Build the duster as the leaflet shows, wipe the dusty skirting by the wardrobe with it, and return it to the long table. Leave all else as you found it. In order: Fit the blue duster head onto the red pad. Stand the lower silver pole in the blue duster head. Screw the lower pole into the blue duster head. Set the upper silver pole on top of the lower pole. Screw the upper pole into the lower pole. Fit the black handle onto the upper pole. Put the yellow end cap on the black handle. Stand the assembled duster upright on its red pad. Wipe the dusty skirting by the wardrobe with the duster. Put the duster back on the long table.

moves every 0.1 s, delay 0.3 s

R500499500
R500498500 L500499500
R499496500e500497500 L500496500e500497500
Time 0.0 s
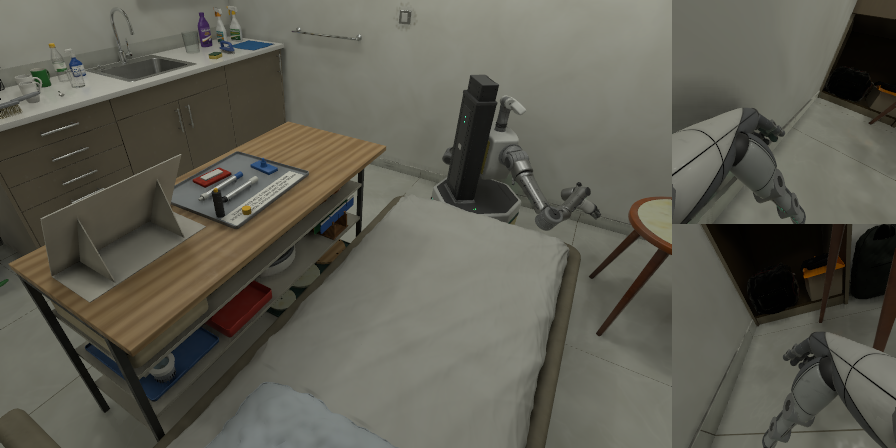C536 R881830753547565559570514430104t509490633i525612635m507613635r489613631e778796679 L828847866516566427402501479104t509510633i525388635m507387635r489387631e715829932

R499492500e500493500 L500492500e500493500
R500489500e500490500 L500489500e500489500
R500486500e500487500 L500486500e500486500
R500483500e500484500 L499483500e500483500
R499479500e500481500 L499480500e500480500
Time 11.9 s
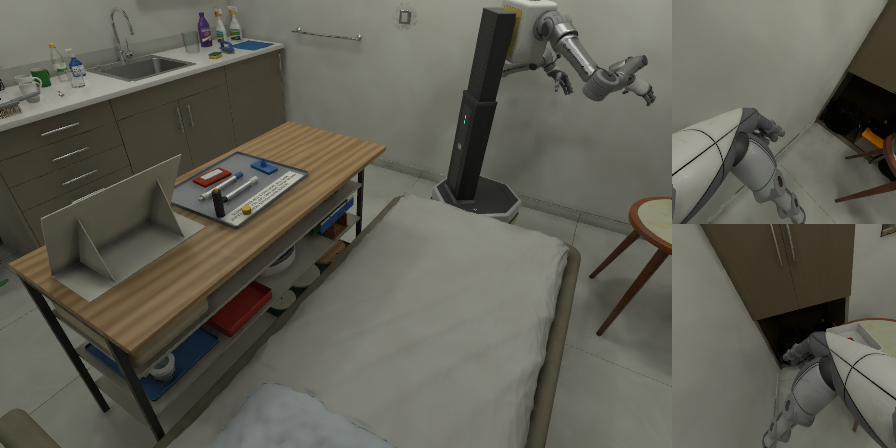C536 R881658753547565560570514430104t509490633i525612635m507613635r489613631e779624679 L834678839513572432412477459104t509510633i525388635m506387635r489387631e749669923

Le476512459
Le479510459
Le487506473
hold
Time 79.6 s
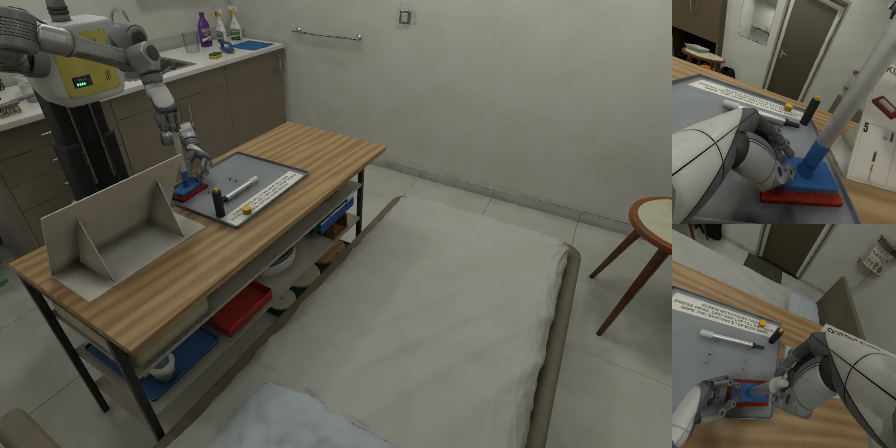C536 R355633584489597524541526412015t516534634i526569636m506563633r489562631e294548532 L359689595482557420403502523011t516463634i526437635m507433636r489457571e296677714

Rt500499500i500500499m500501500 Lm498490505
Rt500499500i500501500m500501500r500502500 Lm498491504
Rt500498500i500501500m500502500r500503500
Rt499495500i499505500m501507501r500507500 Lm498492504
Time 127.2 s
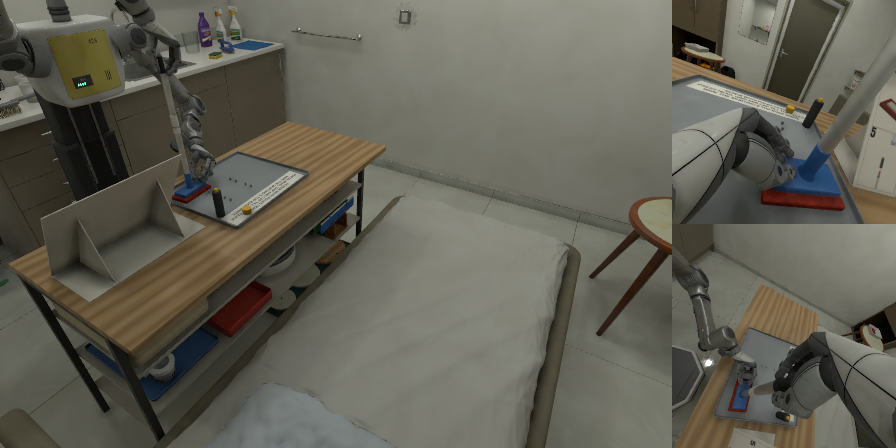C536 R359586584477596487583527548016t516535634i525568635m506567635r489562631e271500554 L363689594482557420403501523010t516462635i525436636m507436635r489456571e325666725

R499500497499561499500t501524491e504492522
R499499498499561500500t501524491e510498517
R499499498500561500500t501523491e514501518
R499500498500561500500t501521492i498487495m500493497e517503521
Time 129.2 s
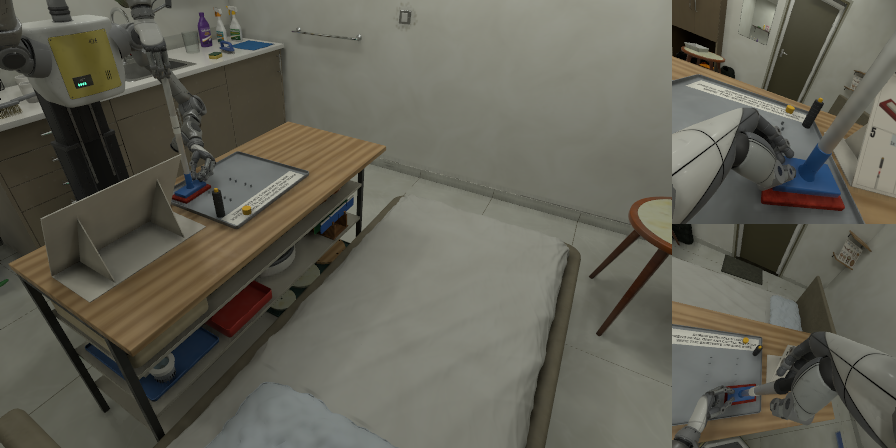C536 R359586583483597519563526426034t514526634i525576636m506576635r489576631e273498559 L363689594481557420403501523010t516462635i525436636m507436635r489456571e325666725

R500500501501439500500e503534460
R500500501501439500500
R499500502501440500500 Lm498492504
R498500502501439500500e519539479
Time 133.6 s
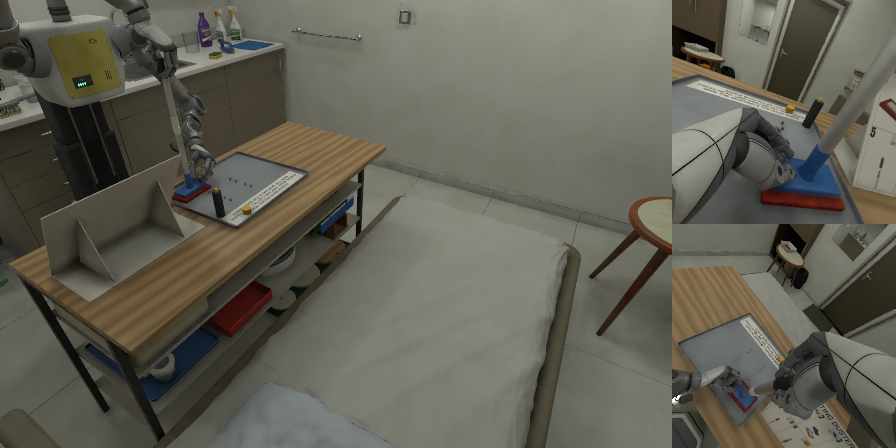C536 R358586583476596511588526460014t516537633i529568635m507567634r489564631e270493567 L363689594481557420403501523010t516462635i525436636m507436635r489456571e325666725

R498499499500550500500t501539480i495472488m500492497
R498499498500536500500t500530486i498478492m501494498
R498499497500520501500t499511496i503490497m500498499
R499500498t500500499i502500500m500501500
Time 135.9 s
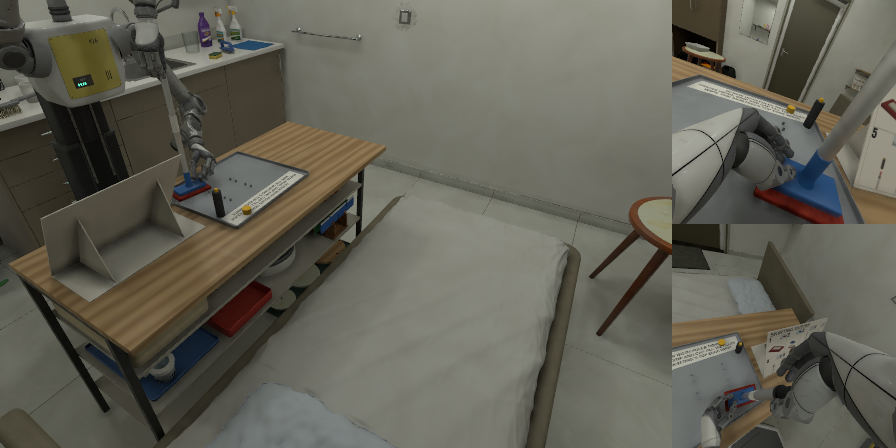C536 R358583584499597526504526403034t514526634i525575636m506576635r489576631e276493576 L365688595481558421403500523014t516464635i525435636m505432638r489456571e327665726

R487475482500489500500 L539478475501501500500t498511500i500489500m502494498e543477475
R484484473500484500500 L538485465t499509500i500491500m502495499e539479465
R482492468500481500500 L535491457500501500500t499505499e532483457
R482498466500480500500 L532495454500501500500e524487452
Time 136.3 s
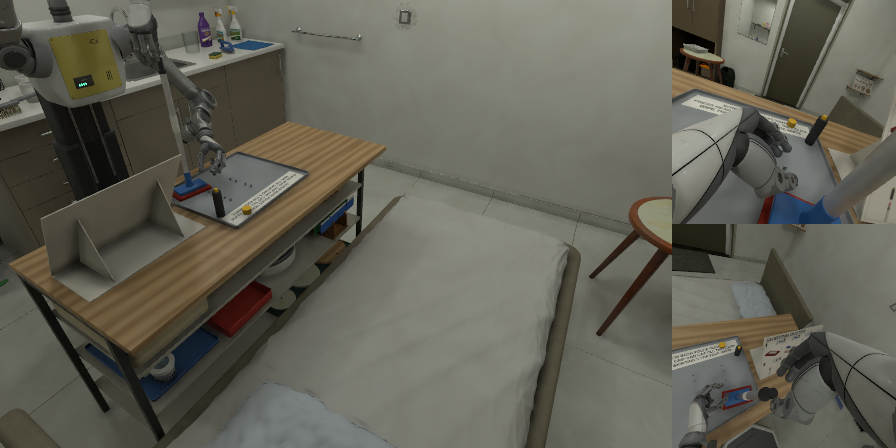C536 R355571581497597526512526404034t515526634i525575636m506576635r489576631e269491569 L379677590480558421403499524040t514477635i525421636m506420636r489456571e343657720

R482501467500480500500 L528501453501501500500
R482503468500481500500 L523507454501501500500m500500499
R483505468500480500500 L517512459
R483506468500480500500e478515467 L511515467500500500500
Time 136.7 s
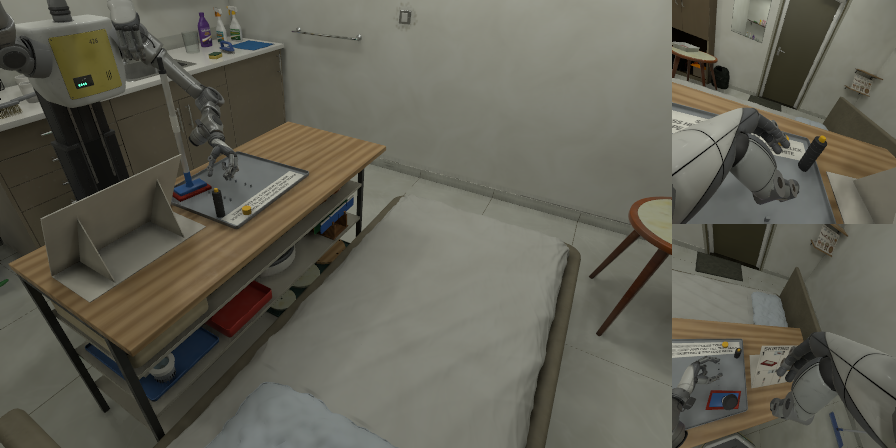C536 R348569567490597524539526411034t515526634i525575636m506576635r489576631e257493555 L393676570478558422404498526049t513482634i525416636m507416636r489456571e354650701

R483507468500480500500e478516469 L505512479
R484508468500481500500e479518471 L501508490
R484508469499481500500
R485507469499481500500 L498501500
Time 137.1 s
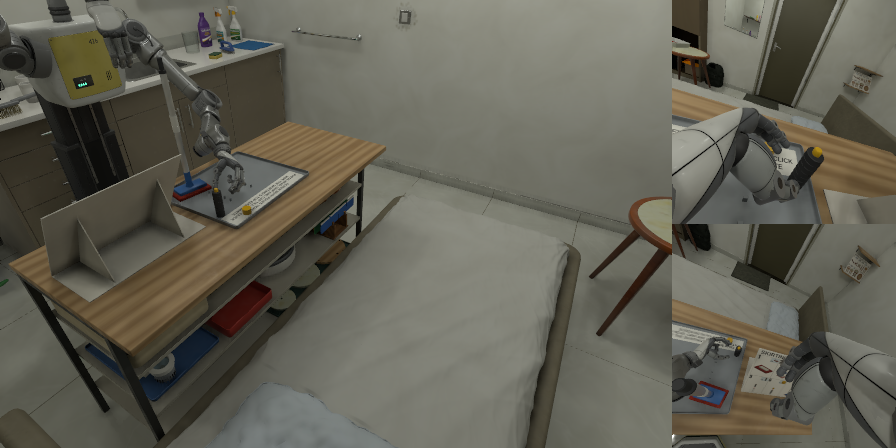C536 R341571553483597520563526426034t515526634i525575636m506576635r489576631e246499540 L399681556476558422404498527049t513482634i525416636m507416635r489456571e355649685

R485506471500481500500
R486505474500483500500
R490503481500488500500
R494502489500493500500
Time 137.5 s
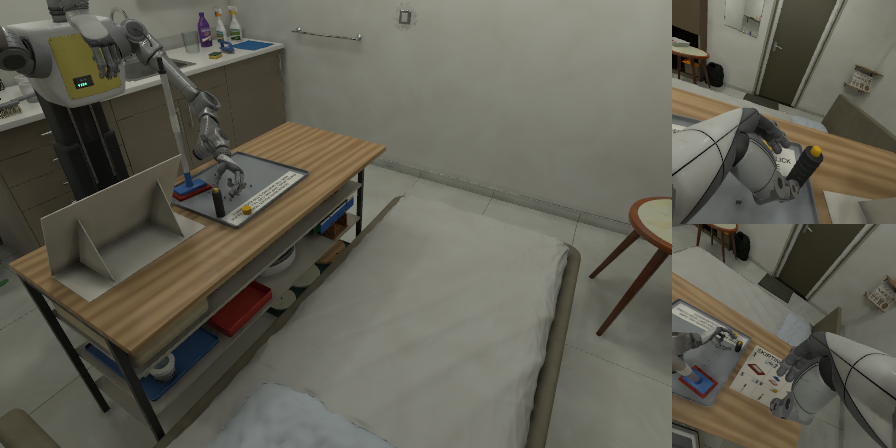C536 R334575539478597514581526447034t515526634i525575636m506576635r489576631e236507529 L399682555477558422404498527049t513482634i525416636m507416635r489456571e354649684

R497500497
R499499501500499500500 L500499502
hold
hold
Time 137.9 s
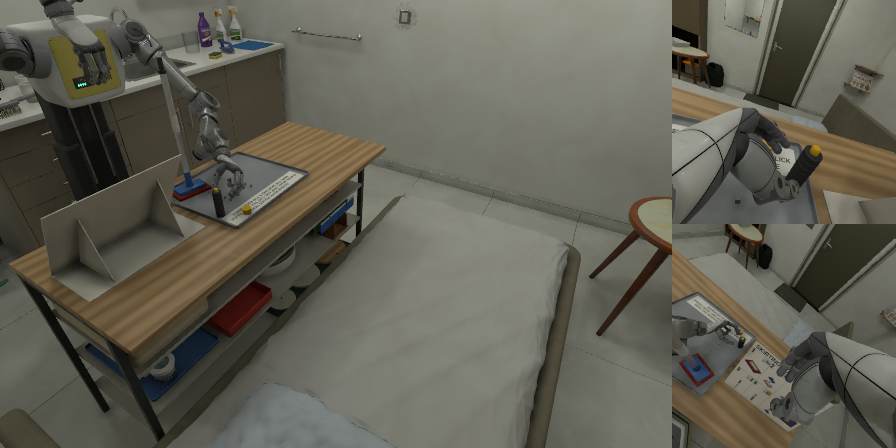C536 R331576533477597512587526457034t515526634i525575636m506576635r489576631e232512525 L399682555477558422404498527049t513482634i525416636m507416635r489456571e354649684

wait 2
R499499503
R499499504
R499499504
hold
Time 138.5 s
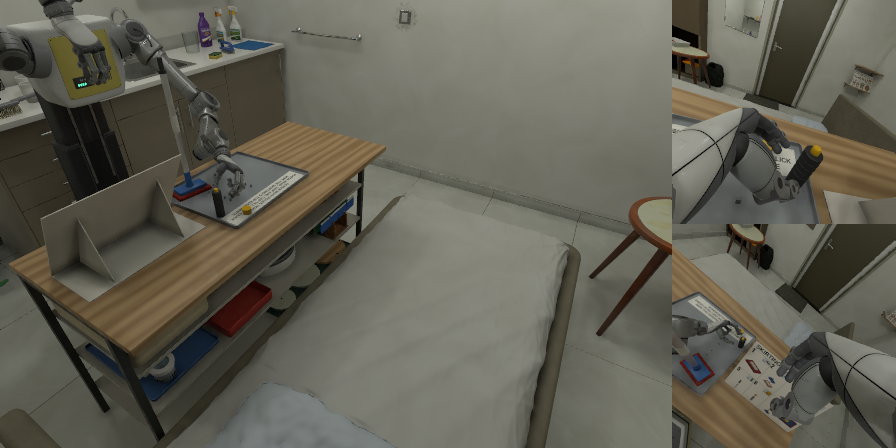C536 R331576533477597512587526457034t515526634i525575636m506576635r489576631e232512525 L399682555477558422404498527049t513482634i525416636m507416635r489456571e354649684

hold
L498501498
L496504494499501499500
L494507488
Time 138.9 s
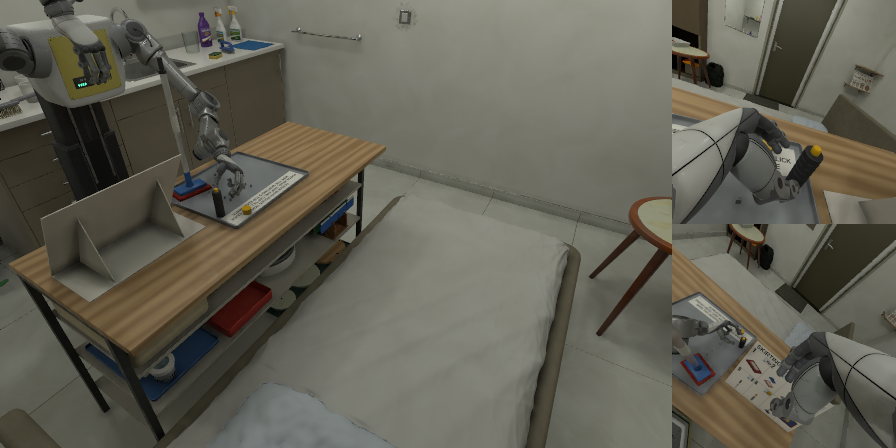C536 R331576533477597512587526457034t515526634i525575636m506576635r489576631e232512525 L399682555477558422404498527049t513482634i525416636m507416635r489456571e354649684

L492510484
L494509485499500499500
L495507489
L497503495
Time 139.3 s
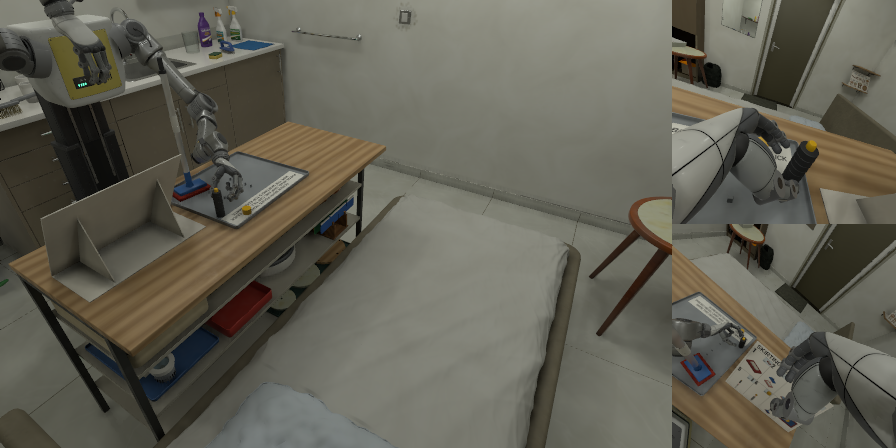C536 R331576533477597512587526457034t515526634i525575636m506576635r489576631e232512525 L397685550477558422404499528049t513482634i525416636m507416635r489456571e350651678

L498501499
hold
hold
hold
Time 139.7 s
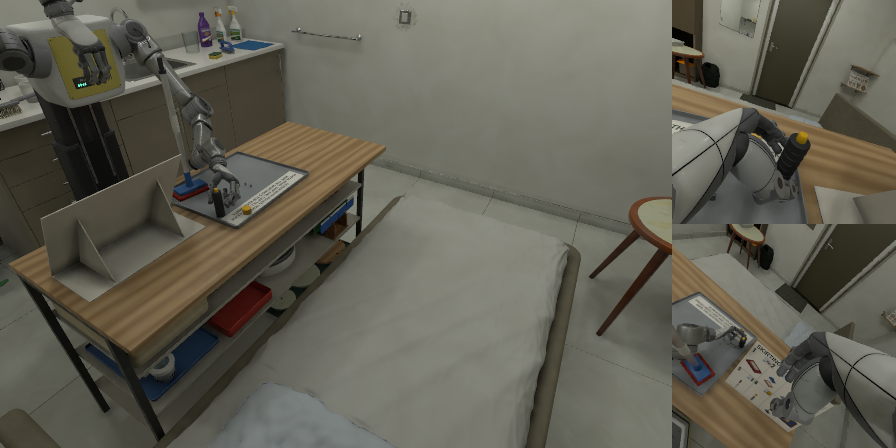C536 R331576533477597512587526457034t515526634i525575636m506576635r489576631e232512525 L396688547477558422404500528049t513482634i525416636m507416635r489456571e348652674

Lt500497500i500504499m500503500
Lt501494500i500507499m500506500
Lt501491500i500510500m500509500
Lt502490500i500511500m500511500
Lt502491500i500509500m500510500
Lt500497499i500502499m500502499
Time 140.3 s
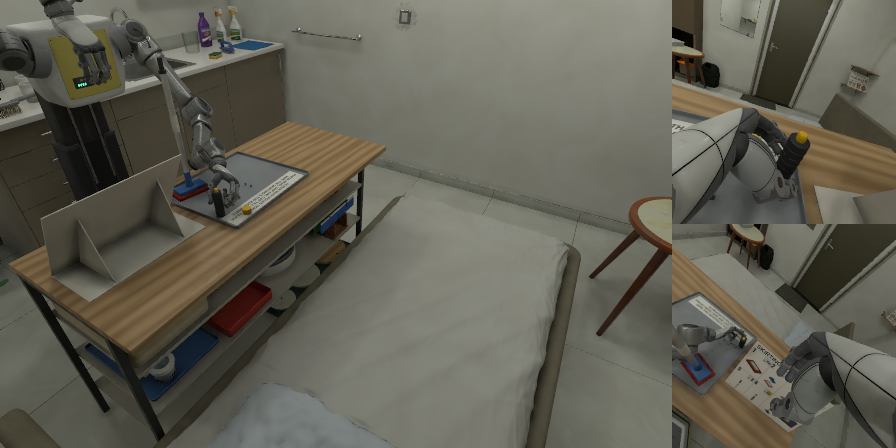C536 R331576533477597512587526457034t515526634i525575636m506576635r489576631e232512525 L396688547477558422404500528041t514478634i525421635m507421635r489456571e347652674

Lt501481494i499508497m500507496r500500498
Lt504465486i498515495m499515493r500500497
Lt505460482i497519493m499519492r500500497
Lt504462483i497520493r500500497
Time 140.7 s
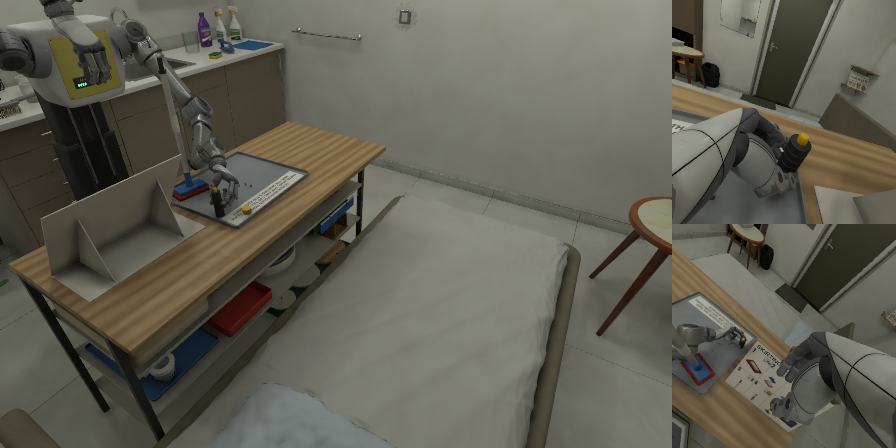C536 R331576533477597512587526457034t515526634i525575636m506576635r489576631e232512525 L396688547477558422404500528027t515472634i526429635m507428635r489456571e347652674

Lt504462483i497522493m499520492r500500497
Lt504462483r500500497
Lt504462482m499520491r500499497
Lt504461482r500499497
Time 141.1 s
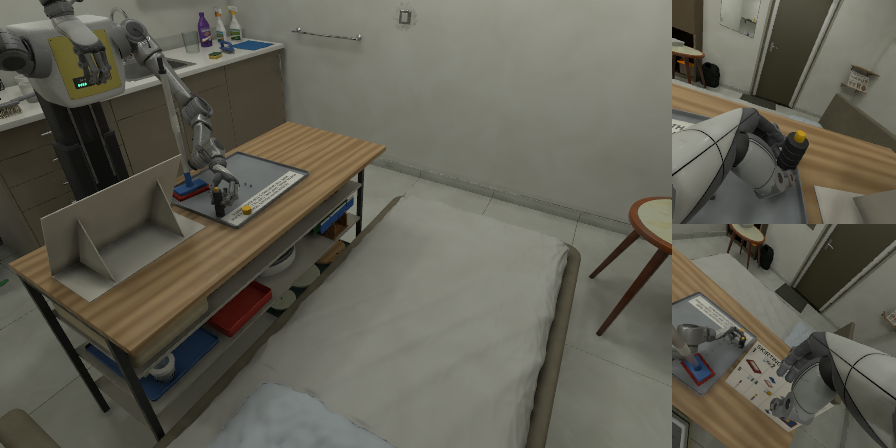C536 R331576533477597512587526457034t515526634i525575636m506576635r489576631e232512525 L396688547477558422404500528023t516468633i525429635m507429634r489456567e347652674

Lt504462483i498521492r500499497
R499497502499498500500 L500496501t503463484i498520493m500519492r500499497
R499494502499495500500e502498502 L500491501t503464484
R500488501500491500500e502498501 L499482502t503464484i497519493m499518492r500499499
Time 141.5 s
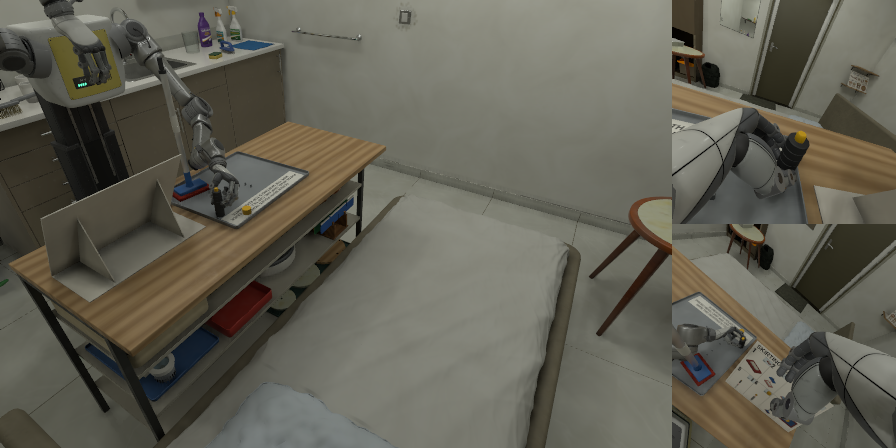C536 R331576533477597512587526457034t515526634i525575636m506576635r489576631e232512525 L396688547477558422404500528023t516469633i525429635m506429635r489455563e347652674

R500483501500487500500e502501499 L498471503500501500500t503465485i497518493r500499499e516487507
R500479501500483500500e502502498 L498460503t503466486m499517493e523482510
R499477501500481500500e503502499 L498451503500502500500t503466486i497518494e527477511
R500476501500480500500 L497444504499503500500t503465486e528473511
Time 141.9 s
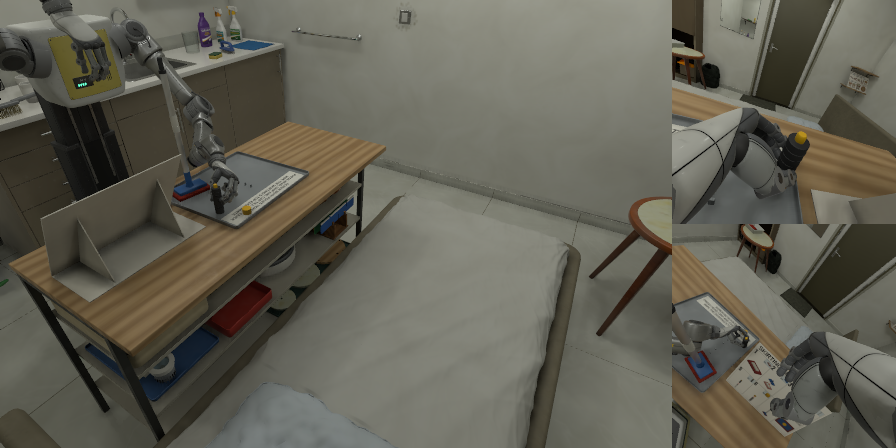C536 R331572533476597508591526468034t515526634i525575636m506576635r489576631e231511525 L395681547477558422404500528023t515469633i526430635m506429635r489454561e351650676

R499476501500480500500 L496441506500504500500t503465485m499518492
R499476501500480500500 L495441507500504500500t503465485
R499476501500480500500 L493441508500504500500t503466486
R499476501500480500500 L492442509500504500500t502466485i498519493e524466509
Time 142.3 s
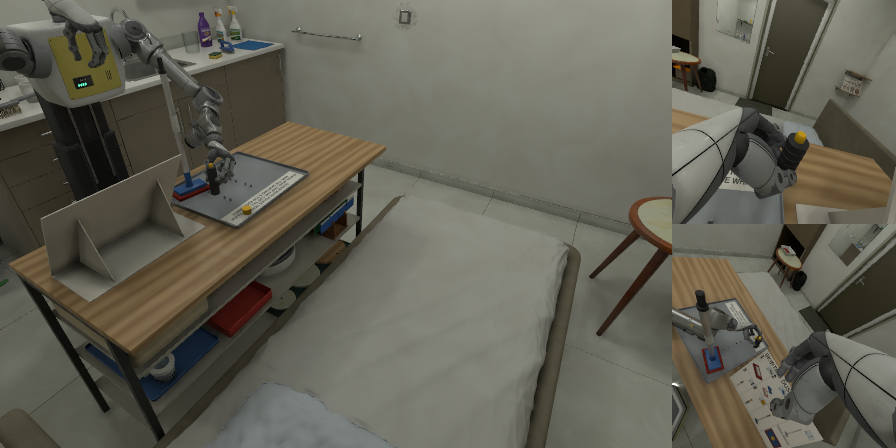C536 R331562532474597501597526496034t514526634i525575636m506576635r489576631e231512525 L394659548475557422405500531023t515469633i525429635m507429635r489454560e362640682

R499476501500480500500 L492441510500504500500t502465485e523464508
R499476501500480500500 L491441511500504500500t502465485e521463508
R499476501499481500500 L490442511500504500500t502465485e519464507
R499477501499482500500 L489443512500504500500t502465485e517464507
